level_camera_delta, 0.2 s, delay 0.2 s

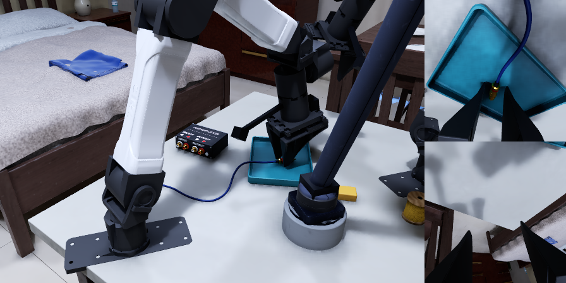R 269 305 845, -25 89 38, -95 -16 -26, 75. L 143 423 668, 22 97 9, -37 0 93, 30. Camera 442, -1 50 87, 100 1 0

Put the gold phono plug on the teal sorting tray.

L499492499499500501500
